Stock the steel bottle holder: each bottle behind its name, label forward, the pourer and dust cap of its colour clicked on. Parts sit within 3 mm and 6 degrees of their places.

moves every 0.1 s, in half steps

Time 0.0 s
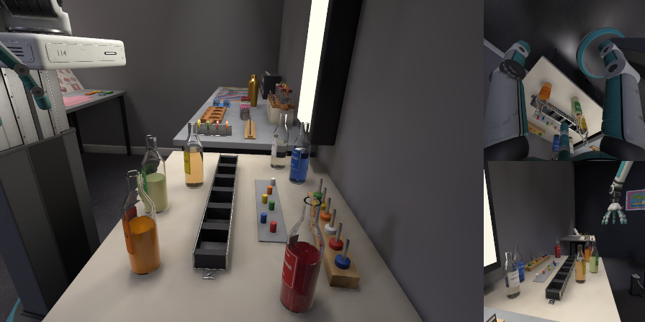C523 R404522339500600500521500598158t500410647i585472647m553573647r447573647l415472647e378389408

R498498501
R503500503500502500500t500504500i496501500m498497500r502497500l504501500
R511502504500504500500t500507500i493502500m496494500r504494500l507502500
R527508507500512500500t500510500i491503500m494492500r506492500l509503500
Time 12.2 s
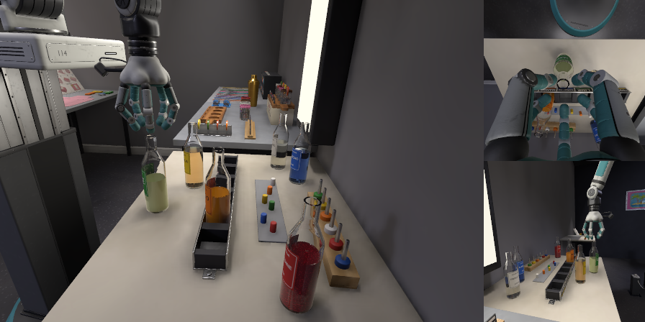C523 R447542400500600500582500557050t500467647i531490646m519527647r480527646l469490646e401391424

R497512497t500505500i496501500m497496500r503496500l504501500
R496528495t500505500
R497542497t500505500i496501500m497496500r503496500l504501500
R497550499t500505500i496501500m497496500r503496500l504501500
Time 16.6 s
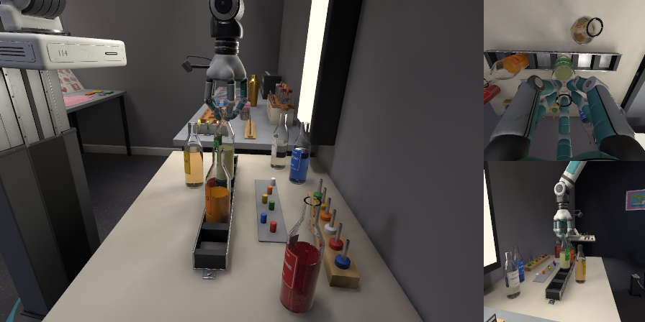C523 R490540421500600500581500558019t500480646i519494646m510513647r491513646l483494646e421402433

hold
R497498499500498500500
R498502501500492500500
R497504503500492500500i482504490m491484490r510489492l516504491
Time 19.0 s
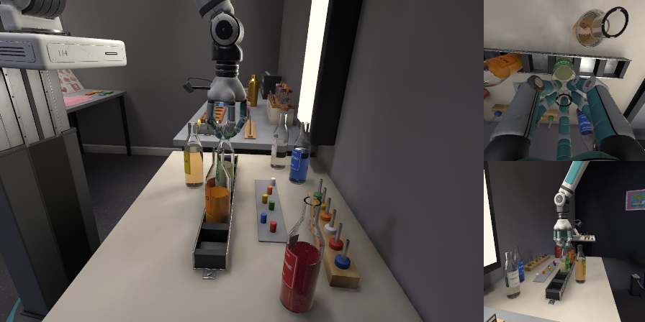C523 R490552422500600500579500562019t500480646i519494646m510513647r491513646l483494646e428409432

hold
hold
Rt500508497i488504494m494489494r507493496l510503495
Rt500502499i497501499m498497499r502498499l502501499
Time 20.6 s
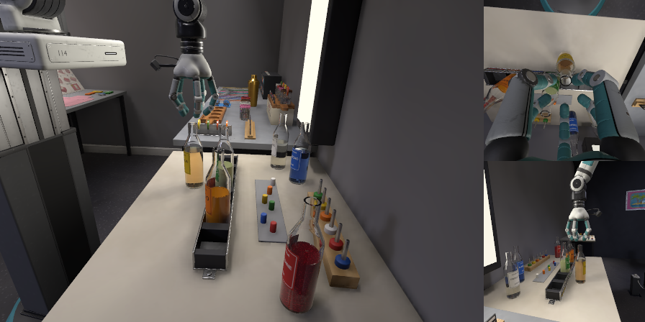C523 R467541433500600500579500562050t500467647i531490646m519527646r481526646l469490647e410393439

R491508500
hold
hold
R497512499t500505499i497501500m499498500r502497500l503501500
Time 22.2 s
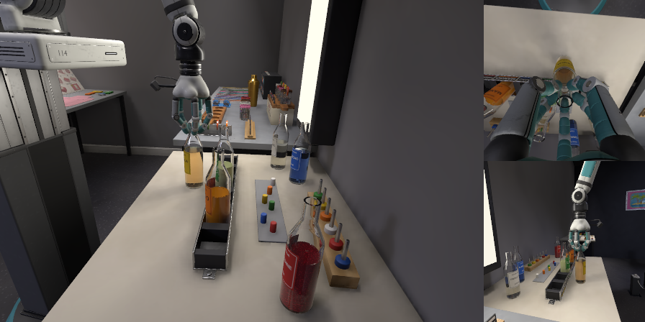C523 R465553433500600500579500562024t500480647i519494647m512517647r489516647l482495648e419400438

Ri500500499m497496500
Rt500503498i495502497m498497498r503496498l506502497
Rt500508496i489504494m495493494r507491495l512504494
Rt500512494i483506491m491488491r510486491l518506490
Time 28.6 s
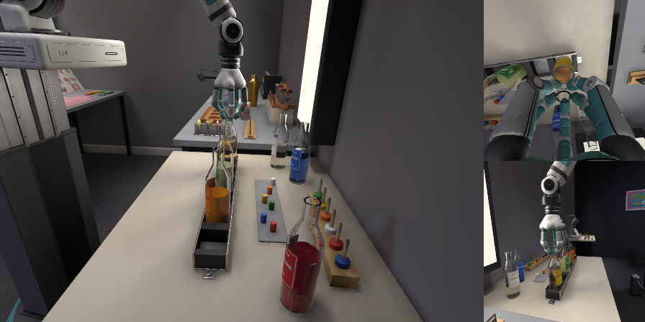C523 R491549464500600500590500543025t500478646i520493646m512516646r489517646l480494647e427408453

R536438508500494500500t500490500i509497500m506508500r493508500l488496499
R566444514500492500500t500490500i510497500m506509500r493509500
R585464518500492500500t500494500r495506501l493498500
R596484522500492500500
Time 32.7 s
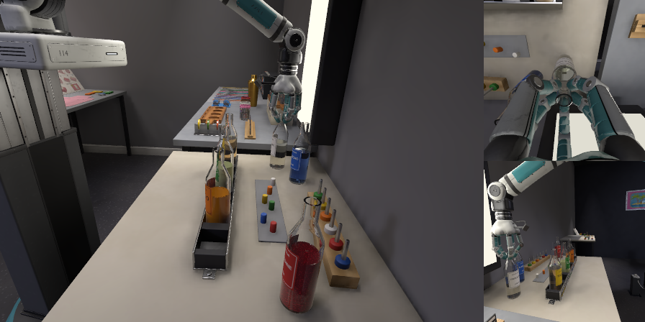C523 R539553475500600500583500556020t500479646i520493647m510514646r491512646l484495647e448446459

R478458477501498497500t500509495i485505492m493489493r507490493l514504492
R459446455502496499500t500510495i484505491m492488492r508489492l515504491
R441448439500494500500t500511494i482506490m492487491r509487491l517504490
R431460431498494501500
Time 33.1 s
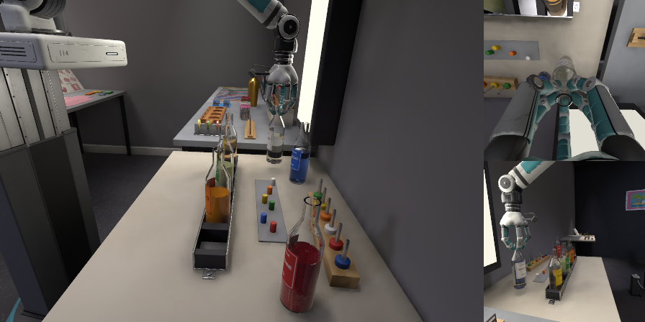C523 R531544467501600500581499559019t500479646i520494647m510514646r491512645l484495646e443430454

R425468429500496500500
R422472435500496500500
R416472442499494503500
R411472450499494503500
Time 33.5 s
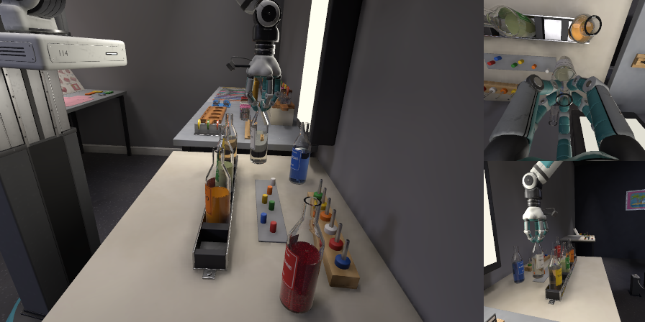C523 R514539452501600500579499562019t500479646i520494647m510514646r491512645l484495646e433413447

R409474460500494500500
R412480466500496500500
R423492471499496503500
R439506477499496503500
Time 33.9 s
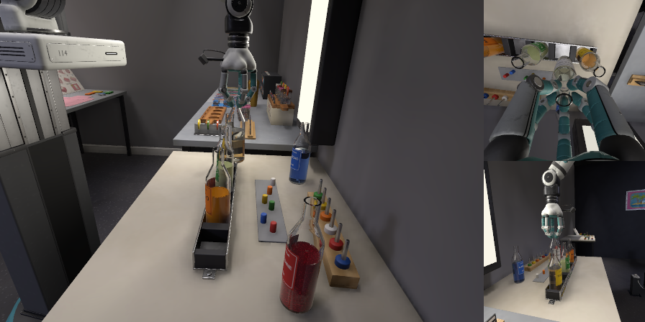C523 R496535445501600500576499565019t500479646i520494647m510514646r491512645l484495646e422402444

R461516487
R481518493500498500500
R491514495
R495504498
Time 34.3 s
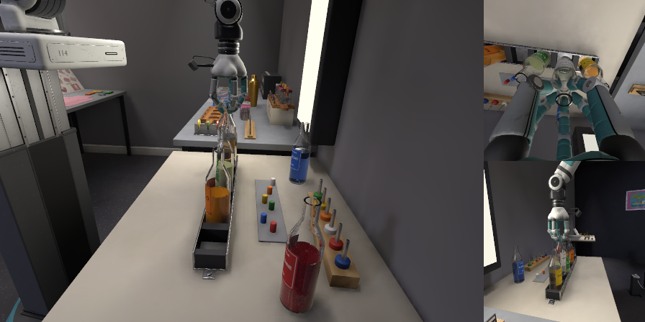C523 R490540443500600500575500566019t500479646i520494647m510514646r491512645l484495646e421402443

Ri482505490r510489492
hold
R499496498
hold
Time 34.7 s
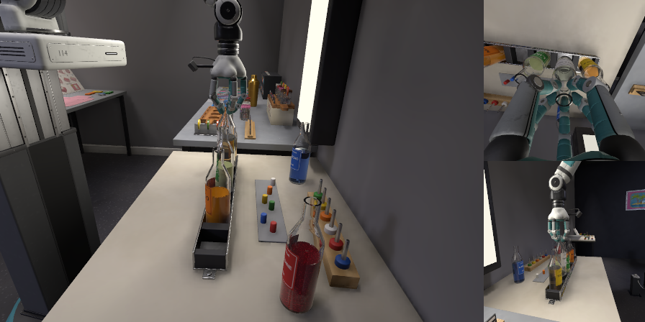C523 R490540443500600500575500566019t500479646i520493647m510513646r491512646l484495646e421402443

hold
hold
R497496499500498500500
R497500499500494500500
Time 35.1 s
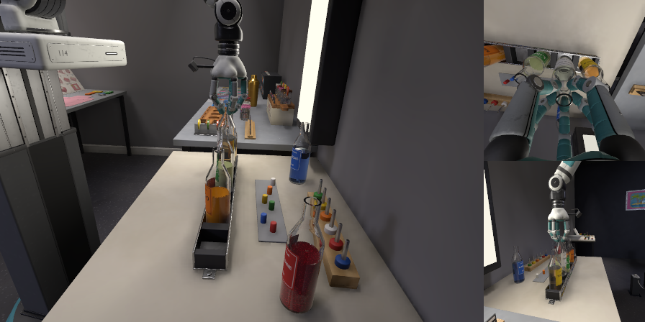C523 R490540443500600500575500567019t500479646i520493647m510513646r492512646l484495646e422402443

R497504499500494500500
R497506497
R497506497
R497508497
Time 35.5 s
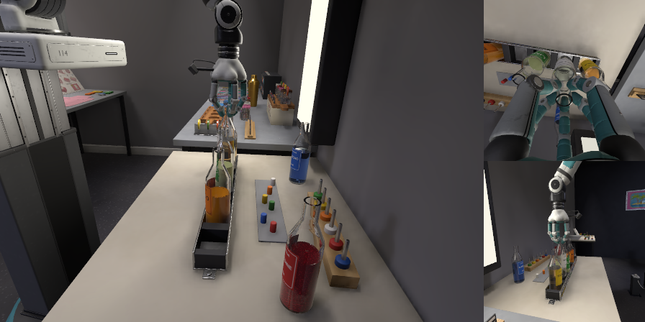C523 R490542443500600500573500568019t500479646i520493647m510513646r492512646l484495646e423403443

R497508499
R497506499m493487492r509488491l516504491
R497504499
R497506499
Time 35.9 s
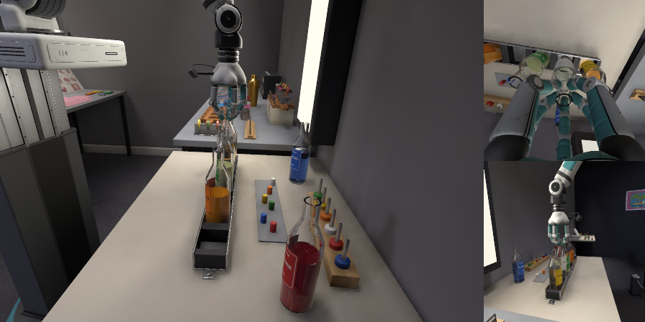C523 R490545443500600500573500568019t500479646i520493647m510513646r491512645l484495646e424404443

R499506498
R499506498
R497506499
R497506499
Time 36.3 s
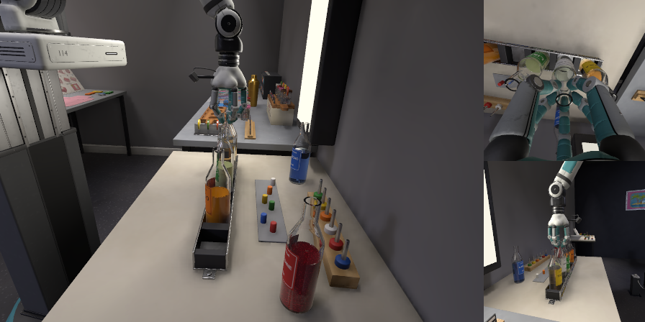C523 R491547443500600500573500568019t500479646i520493647m510513646r491512645l484495646e426406443

R497506499
R499508498
R499508498
R497506499
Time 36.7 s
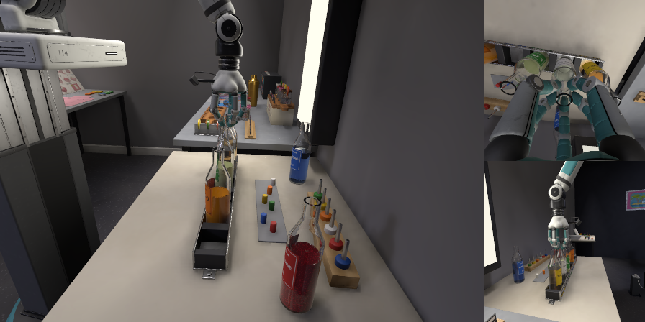C523 R491550443500600500573500568019t500479646i520493647m510513646r491512645l484495646e427407443

R497504499
R497506499
R499506498
R499504498
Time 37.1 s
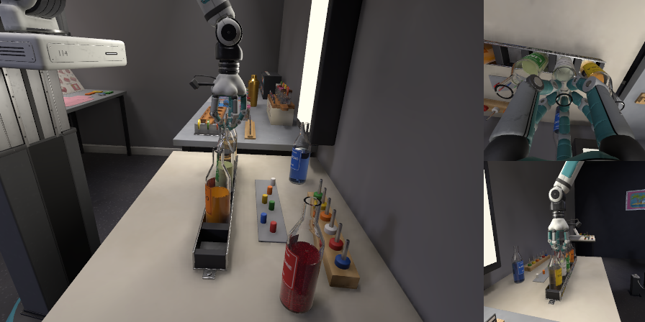C523 R491553443500600500573500568019t500479646i520493647m510513646r491512645l484495646e429409443

hold
hold
Rt500508496i486505492m494491494r507491494l512502494
Rt500503499i495502498m498497498r502497498l504501498
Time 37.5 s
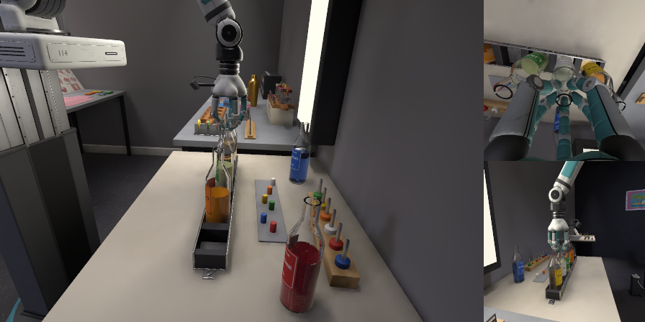C523 R491553443500600500573500568019t500479646i520493647m510513646r491512645l484495646e429409443

R497494499t500499500i501500500m501500500r500501500l499500500
R497490499
R497484497t500499500m501500500r500500499
R499474498i500500499m500501499r500500499l500500499
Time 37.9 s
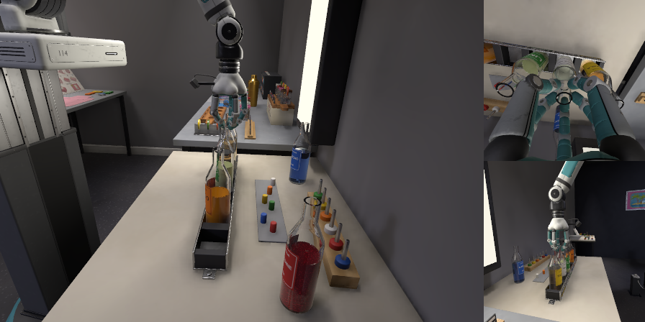C523 R491551443500600500573500568023t500477646i522493647m511515647r490514646l482495647e428408443

R515454500500502500500t500497499i502499499m501502499r498502499l498499499
R538436500500504500500t500493499i507498499m505508499r494508500l491497499
R564444501500506500500t500490500i510497499m507511500r491512501l488496500
R587464502502508499500t500491501m507510501r492511501l488496501
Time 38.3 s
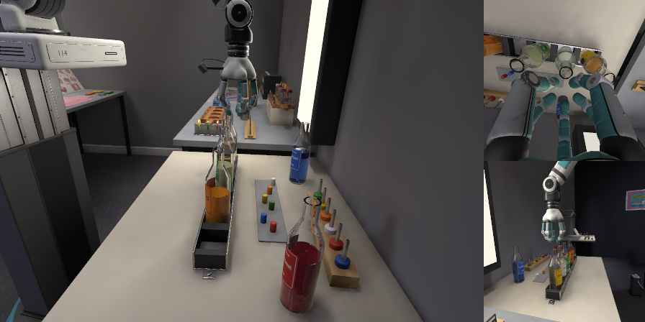C523 R500540443500600500575500566037t500471646i527491646m515521645r486520645l476493646e426406443

R598482503500508500500t500496501i505498500r495507501
R600492503500506500500
R599498505502506499500
R598498503502508499500
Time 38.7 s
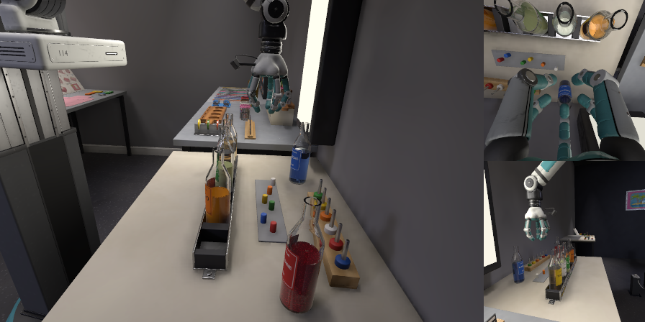C523 R522538445499600500578500562050t500467647i531490646m519527646r481526646l469490647e437419444

R594500503499508498500
R589502503499506498500
R578506502501504497500
R562508500501504497500
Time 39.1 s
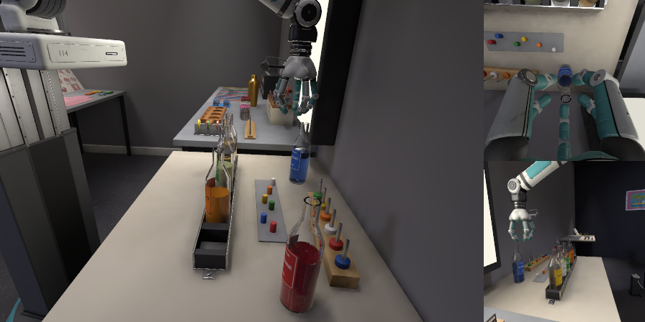C523 R542539446499600500581501558050t500467647i531490646m519527646r481526646l469490647e447439444

R551508501501504497500
R533508500
R515510500499502498500
R504504498
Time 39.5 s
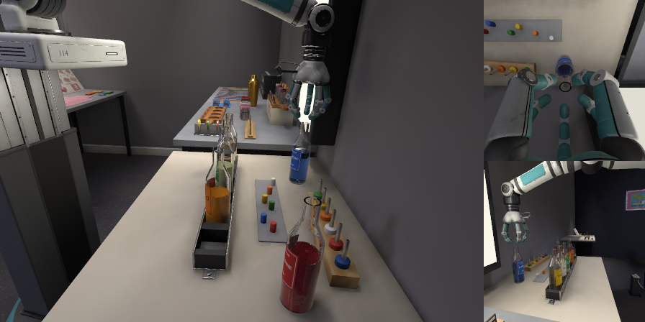C523 R551542446499600500583500556050t500467647i531490646m519527646r481526646l469490647e451455444

hold
hold
hold
R500510500t500503500i498501500m499498500r501498500l503501500
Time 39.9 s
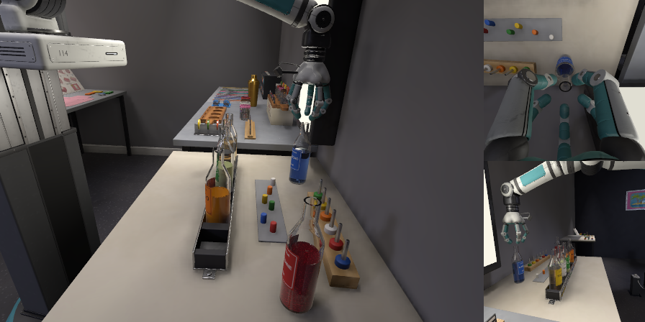C523 R551542446500600500583500556050t500467647i531490646m519527646r481526646l469490647e451455444

R503526501t500505500i496501500m497496500r502496500l505501500
R501542502t500505500
R498546501t500505500i496501500m497496500r503496500l505501500
R497534499t500505500i496502500m497496500r503497500l505502500
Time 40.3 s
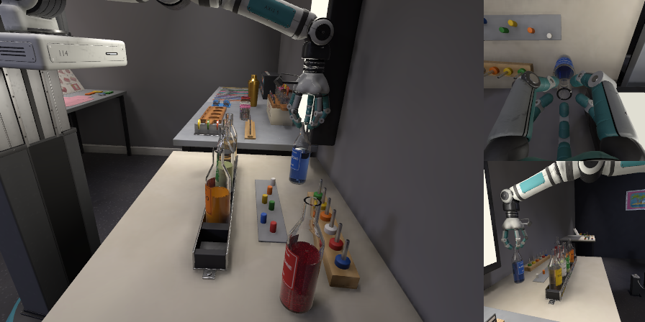C523 R552551447500600500583500556040t500472647i528491646m517523646r483523646l473491647e452464445

R497518497t500505500m497496500r503497500l505502500
Rt500505500i496502500m497496500r503496500l505502500
R495500498t500505500i496501500m497496500l505502500
Rt500505500i496501500m497496500r503496500l505502500
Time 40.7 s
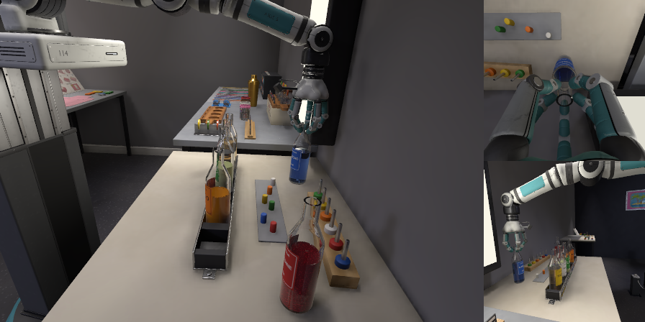C523 R552553446500600500583500556029t500478647i524492646m513518647r486519647l479493647e452467445

Rt500501500i496501500m497496500r503496500l505502500
Rt500499500i496501500m497496500r503496500l505501500
Ri496501501m500499500r503496500l506501500
Ri500501500r503496500l501500499
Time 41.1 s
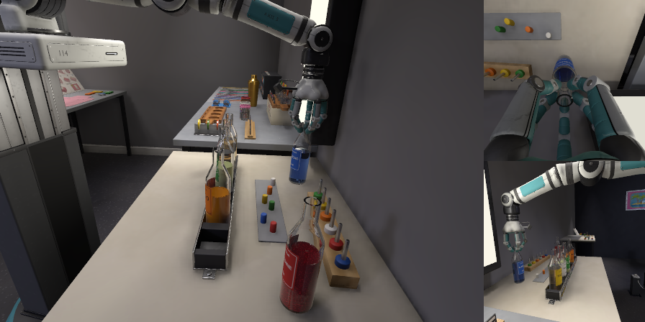C523 R552553447500600500583500556023t500478647i520493647m511515647r489515647l483494648e452467445

Rr503496500
Rt500504498i494502497m496495497r502496497l507503496
Rt500509496i487504494m492490494r506492494l513505494
Rt500513493i482506490m489486490r509488490l518506490
